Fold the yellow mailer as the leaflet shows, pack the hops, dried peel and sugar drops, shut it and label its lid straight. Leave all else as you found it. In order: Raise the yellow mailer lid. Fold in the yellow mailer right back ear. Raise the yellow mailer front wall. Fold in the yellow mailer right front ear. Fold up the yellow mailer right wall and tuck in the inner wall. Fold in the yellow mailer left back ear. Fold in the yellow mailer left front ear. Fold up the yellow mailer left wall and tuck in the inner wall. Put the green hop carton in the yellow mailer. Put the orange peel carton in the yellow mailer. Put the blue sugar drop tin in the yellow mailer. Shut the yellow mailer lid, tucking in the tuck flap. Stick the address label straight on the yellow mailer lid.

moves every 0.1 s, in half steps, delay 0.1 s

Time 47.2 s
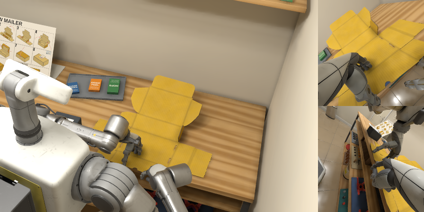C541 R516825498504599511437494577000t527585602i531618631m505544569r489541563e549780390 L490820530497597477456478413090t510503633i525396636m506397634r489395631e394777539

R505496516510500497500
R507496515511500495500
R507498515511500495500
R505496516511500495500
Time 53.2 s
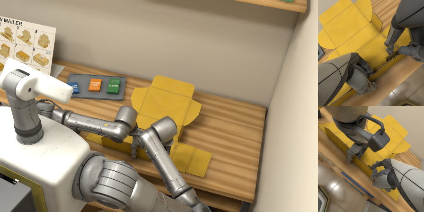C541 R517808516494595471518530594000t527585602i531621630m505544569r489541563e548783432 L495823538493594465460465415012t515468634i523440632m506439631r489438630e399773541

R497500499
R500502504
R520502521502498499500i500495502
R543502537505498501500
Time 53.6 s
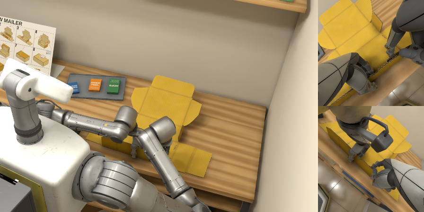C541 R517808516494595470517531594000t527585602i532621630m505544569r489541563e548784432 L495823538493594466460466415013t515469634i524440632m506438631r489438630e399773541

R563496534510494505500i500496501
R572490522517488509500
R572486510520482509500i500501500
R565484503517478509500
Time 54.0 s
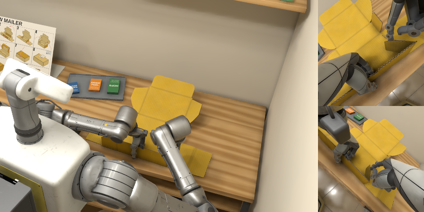C541 R530807523492597478510523597000t527585602i532616632m505544569r489541563e552780430 L495823538493594466460466415013t515468634i524440632m506438631r489438630e399773541

R554482493514488515500
R545484485513502522500i499500500
R540484481514510527500e498506450
R537486480512512528500
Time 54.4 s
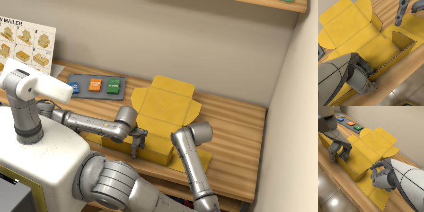C541 R541803521481597487502514599000t527585602i531618631m505544569r489541563e557776420 L495823538493594466460466415013t515468634i524440632m506438631r489438630e399773541

R534486479512510528500
R534486479510510529500
R535484481510510529500
R534484482511510526500
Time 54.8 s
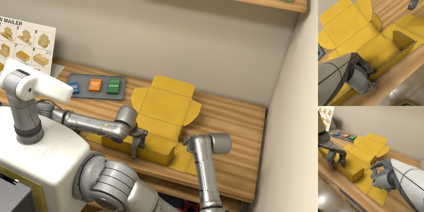C541 R547800517460592498508506600000t527585602i531618631m505544569r489541563e556777411 L495823538493594466460466415013t515468634i524440632m506438631r489438630e399773541

R533486480511510526500
R531486481511510526500
R520490490506506517500
R505498497501502506500
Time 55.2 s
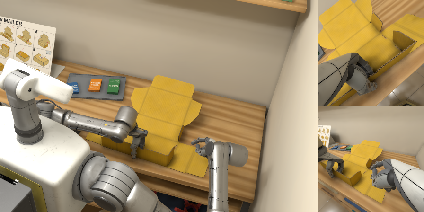C541 R554797514444582508514500599000t527585602i531618631m505544569r489541563e555777404 L495823538493594466460466415013t515468634i524440632m506438631r489438630e399773541

hold
hold
hold
R498498501t498493509m500499505r500500501
Rt493471526i497498502m500499524r500497514
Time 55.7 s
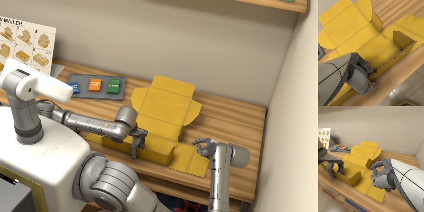C541 R554797514443582508514500599000t527585602i531618631m505544569r489541563e555778403 L495823538493594466460466415013t515468634i524440632m506438631r489438630e399773541

Rt487442533i495495503m500527556r499509548
Rt484417523i495493503m501562560r498549566
Rt489437509i497495502m501561541r499568553
Rt493457498m501540512r500563521
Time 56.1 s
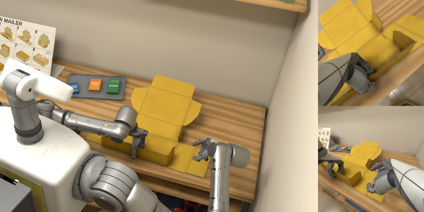C541 R554797514443582508514500599040t516533636i526614634m505564623r488547611e555777403 L495823538493594466460466415013t515468634i524440632m506438631r489438630e399773541

Rm501519500
Rt499491498m500511500r501514498
hold
Lt500498500i501491503
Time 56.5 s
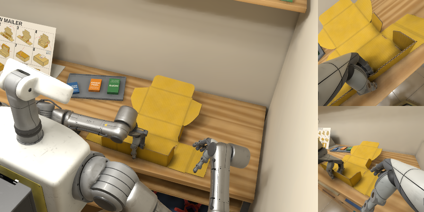C541 R554797514443582508514500599104t509491633i525612635m507610635r488610632e555777403 L495823538493594466460466415013t515468634i524440632m506438631r489438630e399773541

L495516499t501490498i501495502m500493504
L497512502t502481494i500500501m500495503
L498506504494498501500t503472489i499505498m500498502
R499500503 L499500505t502475490i499506498m500498502
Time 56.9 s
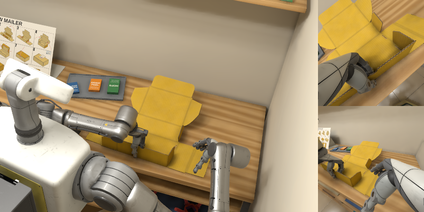C541 R554797514443582508514500599104t509490633i525612635m506612635r489613632e555778403 L495823539492593465460465415004t517460632i524441632m506439631r489438630e399773541

R506506513505502504500 L499494505t502476490i499508497m500501501r500497502
R512512528511504510500 L498488504t501480491i499511496m500502500r500500501
R518514534514506512500 L501490513499504498500t501481491i499514495m500504499r500503500
R518514534514506512500 L503494528499506498500t501483493i499513496
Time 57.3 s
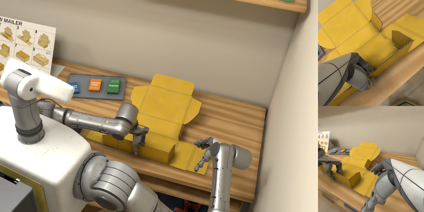C541 R556798518440579513516496599104t509490633i525612635m506612635r489613632e554779405 L495822540492593463461463416000t518455631i523439633m506439632r489437631e399772542

R520516533514504512500 L504498537498506501500t500485494i499510497m500503500
R519516535514504512500 L504500537498506501500t500488495i499507498m500501500r500500501
R519516535514506512500 L507500538499506498500t500491497i500504499m500500501
R518518534514506512500 L502498538500506500500t499495499i500502500m500498501
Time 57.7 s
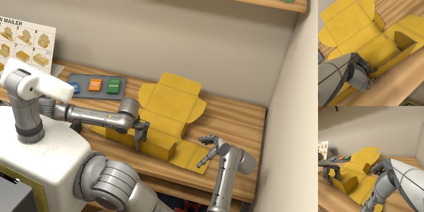C541 R560802526433570523520488597104t509490633i525612635m506612635r489613632e551782412 L496822548490592463457463418000t518456632i523440633m506439632r489439631e400769544

R518516534514506512500 L494498536500506500500t499497499i500501500r500501499
R520518533513506511500 L483498534t499499500i501500500m500498501r500501499
R518516534513506511500 L473500528499502498500t499501500i500499500m500498501r500501500
R520516533513504511500 L465500523500504500500t499502500r499500500e473492514
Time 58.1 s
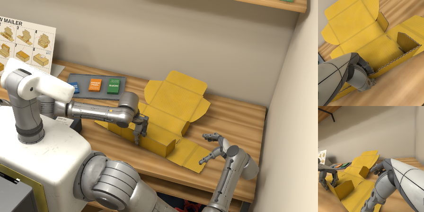C541 R565805534428561532525480595104t509490633i525612635m506612635r489613632e548785419 L495821556489593464454463419002t517458633i524439634m506438633r489438631e399767546

R511510522510502508500 L463500520t499501500e472492512
L466500521t500499500m500501500r500501500e473494509
R497496499500502500500 L477508512m500501500
L488516503498500501500t500499500m500500499r501501500
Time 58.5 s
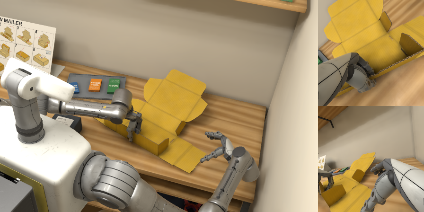C541 R567807538425555536527476593104t509490633i525612635m506612635r489613632e547785426 L488822560489593464453464420005t517460633i524439634m506437634r488437632e393766548

L496522498i500501500m500500499
L497526495m500499500
R498500501 L494526494
Li501497501m500497502r500498501
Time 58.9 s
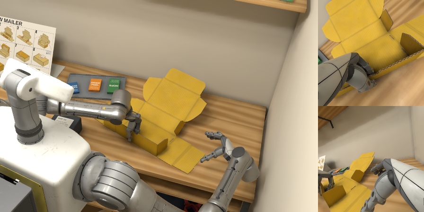C541 R567807538425556537528476593104t509490633i525612635m506612635r489613632e547785425 L488823561489593465452464420003t517461633i524442633m506440631r489440630e392766548

Lm500496503r500497502
L493522492t501497499i501495502m500495503r500496502
Lm500494504r500495503
Lt501496499i501494502m500493504r500494503
L493522492i501493503m500492505
R497498499 L493522492496500500500t501496499i501492503r500493503
Lm500491505
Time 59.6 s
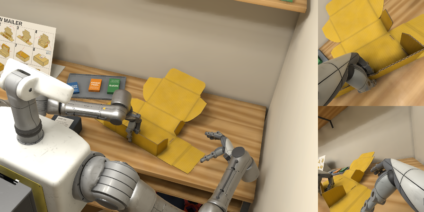C541 R567807538425556537528476593104t509490633i525612635m506612635r489613632e547785426 L488823561489593466452464420002t517460633i524442633m506441631r489440630e392766548

Lt501495499i501491503m500490505r500492504
Lm500490506r500492504
Li502490503m500489506r500491504
R498498501 L494522494t499503501i502490503m501492505r499492502
L494516494i502489504m501491506r499491502
L495510496i501492503m501494504r500493501
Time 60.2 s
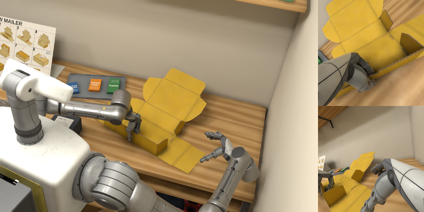C541 R567807537425556537528476593104t509490633i525612635m506612635r489613632e547785425 L488823561489593466452465420004t517461634i524441633m506440632r489439631e392766548

L495506496t500502501i501492503m501493505
R499504498499504498500 L495500496497498499500i501491503m501493505r500495501
R497518495499512498500 L495492496497496499500i502491503m501492505
R495530496501516497500 L495484496499494498500i502492503
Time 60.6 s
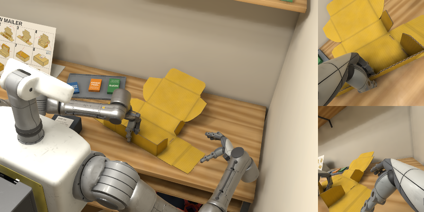C541 R567808538427556538530476592104t509490633i525612635m506612635r489613632e547786425 L488822561489593465453464420011t516464635i524437635m507437635r489433632e392766548

R497534499501512497500 L496478498500492500500m500494502r500502500
R499532505499506498500 L496476498502492499500t500498499i500502499r500503500
R501534509 L495476499502492499500i499505498m499499500r500504499
R501528509500502500500 L495478499502494499500i499505498m499500499r500504499
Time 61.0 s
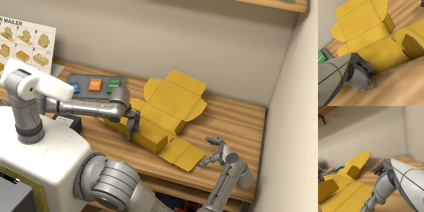C541 R567815538430557543536476590104t509490633i525612635m506612635r489613632e543789423 L487818560492593465457465417016t516464635i526432637m507432638r489432632e391766549

R499514505 L495476499500494500500t500498500m500501499r500504499
R490502506500500500500 L495480499500494500500m500502499r500504499
R475498513502496503500 L496488498m500503499r500504499
R463498520504494507500 Lm500503499
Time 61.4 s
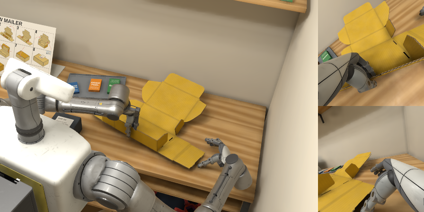C541 R567818540430556543536476590104t509490633i525612635m506612635r489613632e542790425 L487814560494594466460466415012t516463635i525436635m506433636r489434632e390765549

R460500522502492508500
R466498518501494506500 L497506499r500504498
L499520498498500501500
R493498500501500502500 L500532496497500502500
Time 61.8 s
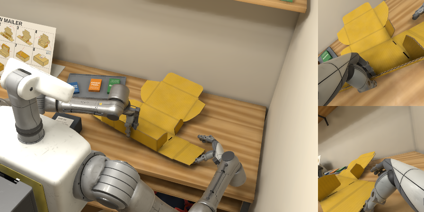C541 R560818544425552541533476591104t509489633i525612635m506612635r489613632e540790429 L487815560494594466460466415011t516463635i525436635m506435636r488436631e390765549

L500534496495500503500t500498499
L501528497t500500499i500498500m500499500r501500500e509504495
Lt500501499e506498499
Rt500501500 Lr500499500
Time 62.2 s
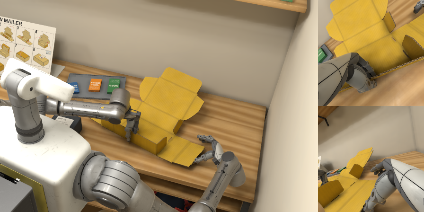C541 R559818544425551541533476591104t509489633i525612635m506612635r489613632e540790429 L487821560492593463461463416012t516464634i525435635m506435636r489436631e391767548

R496496500 Lm500499500
Lt500502500i500498500m500497500r500497500
Lm500496500r500496500
L499498498497504499500t500503500i499497500m500496500r500496500
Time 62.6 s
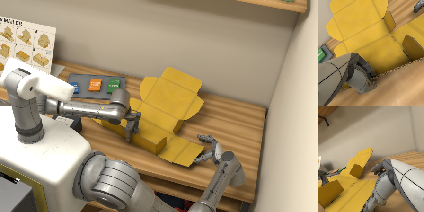C541 R559818544425551541533476591104t509490633i525612635m506612635r489613632e540790429 L487821560492593464461463416016t516466634i525433635m506434635r489434631e391767548

L499498498500512500500m500497500r500498501
L498498501500518500500t500501500i500498500m500497500r500499501
L498498501500522500500
L498504501500518500500t500501500r500502500
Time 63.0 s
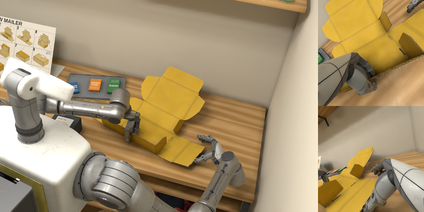C541 R559818544425551541533476591104t509490633i525612635m506612635r489613632e540790429 L487821560489593464453463420022t515469634i525431635m506430635r489431632e391766548

L498514501500510500500t501490498i499505499m500503500r500505500
L499522503t502477493i499512496m500507498
Rt500501500 L498528504t503468488i498516494m500508497
L496530500497500502500t502476490r500506498
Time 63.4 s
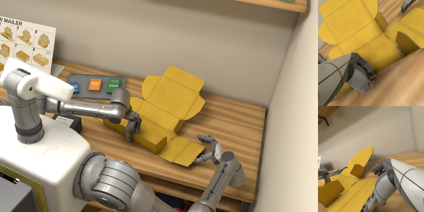C541 R559818544425551541534476591104t509490633i525612635m506612635r489613632e539790429 L488823561487593466447465423004t518457631i524437633m506436632r489436631e391765549

Rt500502500 Lt501481492i499510496m500503500r500503499
Rt500502500 L492524495t501481492i499509497
Rt500503500 Lt501480491i499509497m500502501
Lt501480492
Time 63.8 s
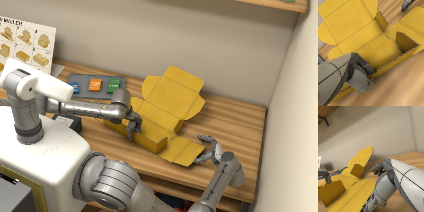C541 R559818544425551541534476591104t509492633i525612635m506612635r489613632e539790430 L488823562487593467447465423000t518456631i524441632m506440630r489440630e392765548

Lt501483493i499507498m500501502
Lt501486495i499505499m500500503r500500501
Rt500501501 Lt500487495i499504499m500499502r500499501
Lt500490497i500502500m500498503
Lt500493498i500500501m500497503
Rt500501500 Lt499496499i500499501m500496503
R498498501 Lt499497499i500497501
R497494499496504500500 Lt499500500i501496502m500495504r500498501
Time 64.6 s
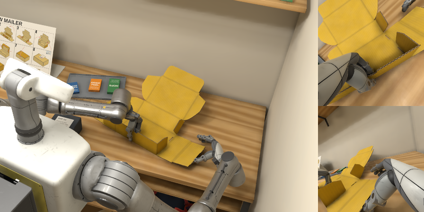C541 R559818544425551541534476591102t509493633i525612635m506612635r489613632e540790430 L489823562487593467447465423000t517458632i524442633m506441631r489440630e392766549

R492484495489516505500 Lt499500500i501495502m500494504
R489474505484520508500 Lt499497499i500496501m500495503
R483470526480512510500 Lt500495498i500497501
R481474549477504509500 Lt500494498i500498501m500496503
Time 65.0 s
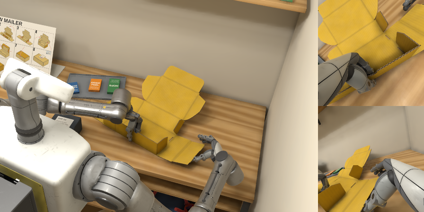C541 R559816544427552544542484589102t509494633i525612635m506612635r489613632e539791425 L488823562487593467447465423002t517460632i524442632m506440631r489440630e392766549

R482482563477500509500 Lt500491497i500501500m500497503r500499501
R486490565478500506500 Lt500488496i500503500m500498503r500499501
R489498563478500506500 Lt500488496r500499501
R487504564477500505500 Lt500488496m500498503
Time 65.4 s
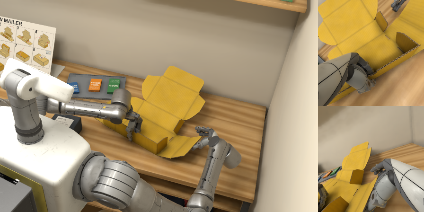C541 R555812555424553536543501590103t509493633i525612635m506612635r489613632e542787436 L489823562487593467447465423000t517458632i524442632m506441631r489441630e392766548

R484508566477500500500 Lt500490497i500501500
R478508565479500496500 Lt500493498i500499501m500497503
R473508560482500494500 Lt500496499i500498501m500496503
R465508554488500496500 Lt499498499i500497501m500495503
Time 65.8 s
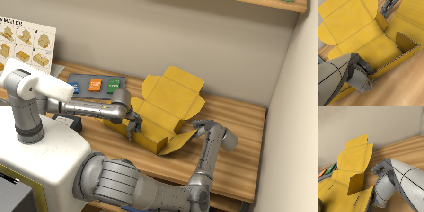C541 R553814568422557526542516589103t509492633i525612635m506612635r489613632e543779452 L489823562487593467447465423000t517458632i524443632m506441631r489441630e392766549

R457504545 Lt499499500i501496502r500498501
R452496522497502499500 Lt499500500i501495502
R457484486498502504500 Lt500497499i501497501
R460478461498504508500 L489522490t500495498
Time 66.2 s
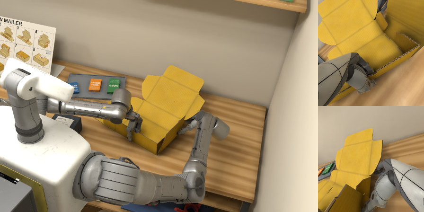C541 R545815577423559523542521588103t509493633i525612635m506612635r489613632e540777461 L489823562487593466447465423002t517460633i524443632m506441631r489441630e392766549

R464476452497504511500 Lt500494498i500498501
R466474455496502512500 Lt500492498i500499501m500497503r500499501
R471472464491504512500 Lt500490497i500501500
R476472472488504512500i499499500 Lt500490497
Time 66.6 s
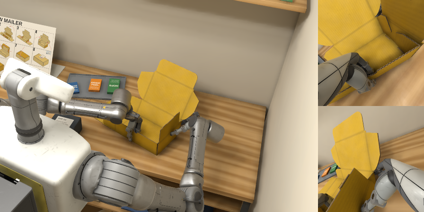C541 R538810568419554523543526587102t509495633i525613635m506612635r489613632e539784450 L488823562487593467447465423001t517459632i524442632m506441631r489440630e392766548

R479472473487504513500 Lt500492498
R480476479490510511500 Lt500494498i500499501
R480490491494520506500 Lt500495498i500498501m500496503
R482500501498524501500 Lt500496499i500497502m500495504
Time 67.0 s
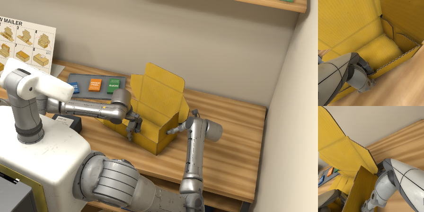C541 R534804563416550524545537582103t509495633i524613634m506615635r489613632e539786445 L488823562487593467447465423000t517459632i524443632m506441631r489441630e392766549

R481506504500524500500m501497500 Lt499498500i500496502r500498501
R481512507502518499500i501500500m501496500 Lt499497500
R482522509505510497500 Lt500498500
R482526509506506491500m499496501 Lt499499500i501495502m501494504
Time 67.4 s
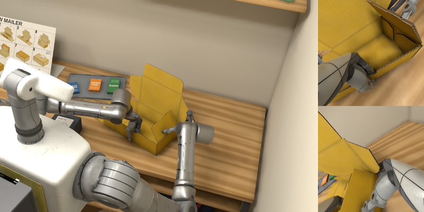C541 R532805563421549536557537573103t509494633i524612634m507614635r489613632e533791442 L488823562487593466447465423001t517460633i523443632m506441631r489441630e392766549

R485524507510508485500 Lt499501500i501494502r500498501
R486520504513516483500r500499500 Lt499502500i501493502m500493504
R484518500515524482500 Lt499502500m500493504
R483518499514530480500m500501500
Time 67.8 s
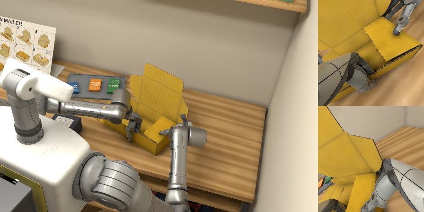C541 R530808565428553545564528571104t509491632i525612634m506611636r489614632e528795440 L488823562487593466447465423003t517461633i524443632m506441631r489441630e392766548

R483518499514534480500 Lt500496499i501496502m500494504
R486514499512528486500i499499501m500502500e424532487 Lt500491497i500498501m500495503
R490508499506516491500e463516492 Lt501489497i500499501m500496503r500499501
R496506500i499498501 Lt500491497
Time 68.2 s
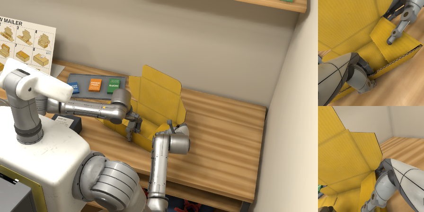C541 R528811565445556563581514558104t509493633i525614634m506612636r489613632e512803436 L488823562487593466447465423003t517461633i524442632m506441631r489441630e392766548

Ri499497501 Lt500491498i500500501
Ri499496501 Lt500492498
Lt500493498i500499501
Ri499496501 Lt500495498i501498501
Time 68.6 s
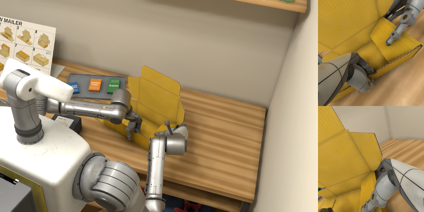C541 R528811565448556564582513556104t509493633i525613634m506613636r489613632e510803436 L488823562487593466447465423000t517459632i523443632m506441631r489441630e392766549

Ri500497501 Lt500497499i501497501m500495503
Lt499499500i501496502r500498501
R499504498499504498500i500497501 L490522492496498500500t500499500i500497501m500496502r500499501
R502504492499518498500i500496501e475506497 L489520493491496496500t500499500i500499501m500499501r500499500
R503504486496532498500i499495501e463510497 L487520494489496493500t500499499i500499500m500499500
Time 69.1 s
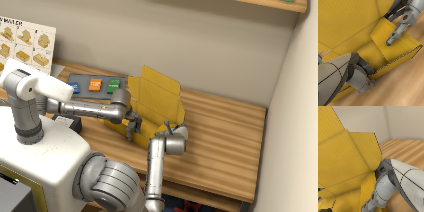C541 R528811565449556566584513553103t509492633i525612635m506613636r489613632e510804436 L488823562488593466447465423001t517460633i524443632m506442631r489441630e392766548

R505504485495536499500i499495501e457510503 L487518494488494491500
R504504488495536499500i499495501e459508509 L487518494487494489500t500499500r500499501
R502504485492538498500i500502500e464504510 L487518494487494489500t500499500
R499504482491536496500t500504501i501504500m500498500r500499500e475502508 L487518494487494489500t500499500r500498502
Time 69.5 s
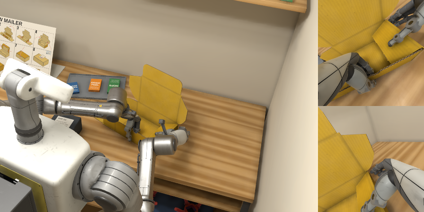C541 R531811562468559574594515529101t509492633i524606636m506613636r489613632e502806436 L488823562495592461446465424003t517461633i524442632m506441630r489442628e388767548

R495502484492528495500e488500507 L487518494487494489500m500498501r500497502
R494502490495520496500t501505502i501499500m500496500r500496500e503498505 L486518492484494489500i500499500m500498501r500496503
R494502494495512496500i500499500e512498504 L486518492484494489500r499496503
R492504495496508498500i500502499m500499499r500499500e514496503 L489518493487494489500t500499499m500498501r499495504
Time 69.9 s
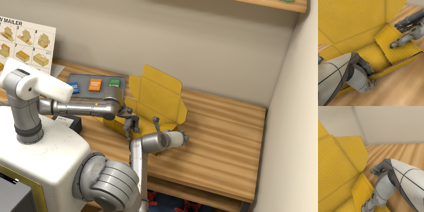C541 R530811559483562576598514510097t509495634i525607637m506610636r489610632e499806436 L488823562504589455445465425004t517461633i524442632m506440631r489442628e384769547

R492504495496504498500t500502500i500502499m500497500r500497500e514496503 L489520493487494489500m500499500
R491504496496504498500t500500499m500495500r500496500e514496503 L488520491484494489500m500500499r499493505
R492504498495504496500t499496499i500503498m500494500e515498505 L486520492484494489500r499492505
R493504497495504496500i500502498m500495500r500496500e515496505 L488520491485494490500m500501500r499491506
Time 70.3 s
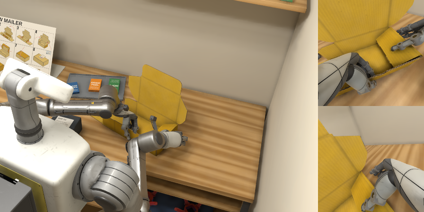C541 R529811558487564575599513506091t510497634i524603637m506606635r489606631e501805436 L487822562512586451444465425006t517463632i524441632m506439631r489443628e380771546

R493502497496504498500i500499498m500496500r500496500e516496504 Lr499490506
R491500496496504498500i501508498m500495500r500496500e515496505 L489524490492496498500r499490506
R492500495t500506501i500507498m500499500r500499500e515496505 L491524489t501497499r499489505
R493500497497502499500t500516502i500500501m500496500r500499500e515496505 Lr498488506
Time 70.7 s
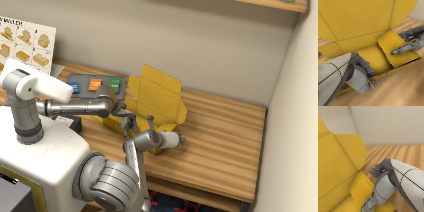C541 R528812558491567574599512502093t509494634i525607636m506600635r489602631e504805437 L487821562516585449443466425006t516463633i524441632m506440631r489442629e378772545

R493500497496504498500t501527502i499488503m500494500e514494508 Lt501496499r498487506
R493500497496504498500t501526501i500488503e514494508
R493500497496504498500t500527499i500488502m500494500e514494508 Lr498486506
R493502497496504498500t499514499i500495500m500498500e514494508
